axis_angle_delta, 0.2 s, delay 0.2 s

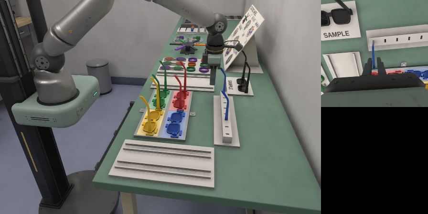R 652 140 86, 1 0 -100, 0 -100 0, 14. Camera 622 -803 522, -17 84 -51, 98 18 -3

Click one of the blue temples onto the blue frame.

position: 0.3 -0.1 0.0; rotation: -0.10 -0.99 0.02 0.2
